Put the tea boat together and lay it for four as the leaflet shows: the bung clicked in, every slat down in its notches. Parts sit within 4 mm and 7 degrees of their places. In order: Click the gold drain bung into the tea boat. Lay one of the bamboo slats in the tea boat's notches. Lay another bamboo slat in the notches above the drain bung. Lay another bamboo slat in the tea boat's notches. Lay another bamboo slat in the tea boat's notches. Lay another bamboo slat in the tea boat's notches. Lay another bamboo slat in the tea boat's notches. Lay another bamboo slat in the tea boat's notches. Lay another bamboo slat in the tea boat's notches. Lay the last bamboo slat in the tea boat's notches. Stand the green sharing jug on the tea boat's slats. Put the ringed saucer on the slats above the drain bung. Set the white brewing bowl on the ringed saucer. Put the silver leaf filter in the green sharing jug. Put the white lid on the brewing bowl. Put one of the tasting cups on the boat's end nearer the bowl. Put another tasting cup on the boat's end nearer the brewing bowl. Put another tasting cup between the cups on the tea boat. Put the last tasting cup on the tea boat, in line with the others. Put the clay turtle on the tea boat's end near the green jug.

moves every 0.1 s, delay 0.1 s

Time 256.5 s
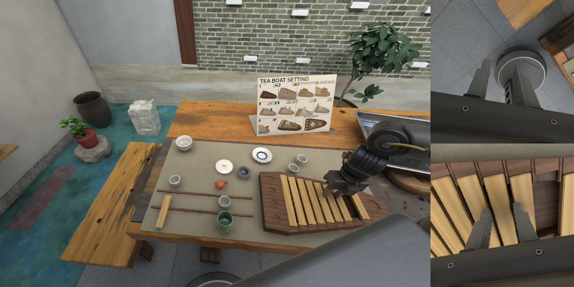C546 R607652326500600500600500491032e646556289 L368603277500600500584500554032e346521222 E481546

R478485499
R458489498501500500500
R444494498
R440497498501500500500e470494556
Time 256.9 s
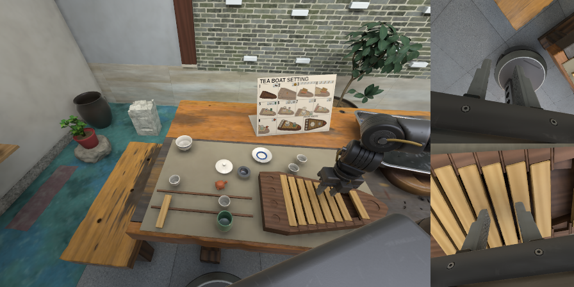C546 R596647325500600501600500491038e644555294 L368603277500600500584500554032e346521222 E481546

R439499497e461492561
R440499497501501500500e453492561 Le501499500
R440499497e445495561
R440499497e439498557
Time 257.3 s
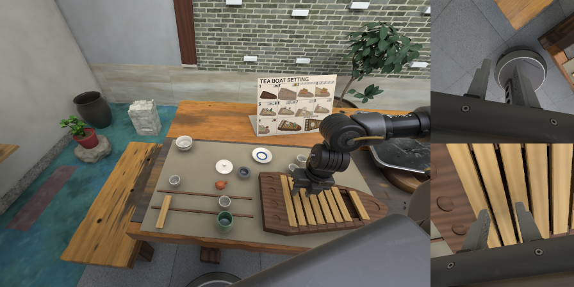C546 R573646324501600503600500490038e630553316 L368603277500600500584500554032e346521222 E481546

R440498497501500501500e434497552
R440499497
R441498498501501500500
R441499498501501500500
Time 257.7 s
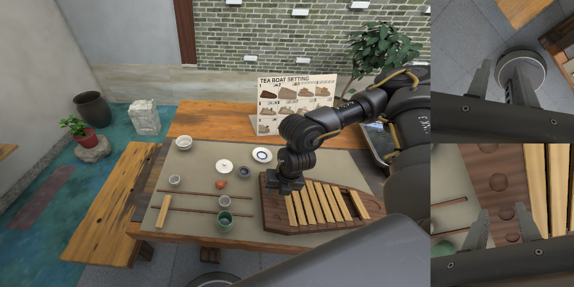C546 R549645323500600504599500490038e604551337 L368603277500600500584500554032e346521222 E481546

R440499497e421492525
R440499496501500500500e420486518
R440498497e424488511
R440498497501501500500e432493505
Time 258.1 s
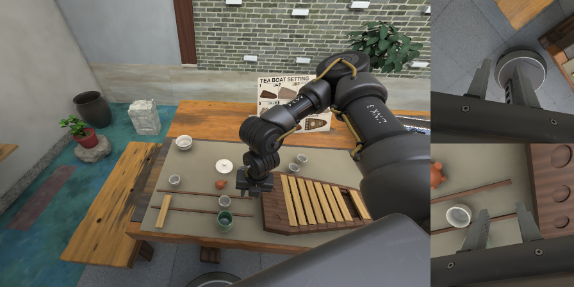C546 R526645322501600505599500489038e573549348 L368603277500600500584500554032e346521222 E481546

R441499497
R441499498501500501500
R441499498501500501500
R440499497
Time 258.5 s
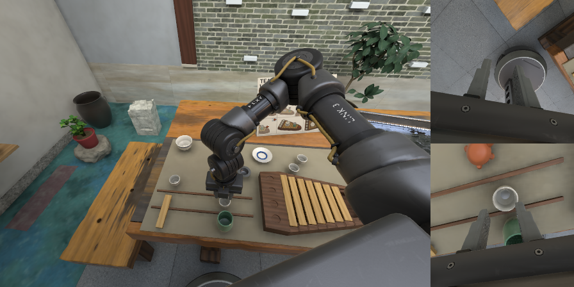C546 R502645321501600506599500488038e548547348 L368603277500600500584500554032e346521222 E481546

R440499497501500500500
R440499497502500500500e447498484
R440498498e449498481
R440499498502501500500e451499479
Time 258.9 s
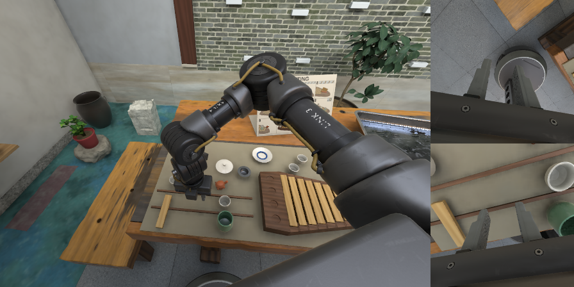C546 R482645320501600507599500488038e526548343 L368603277500600500584500554032e346521222 E482546

R441500498e454503477
R444503497e456505475
R457511498501500501500e466510479
R472517499
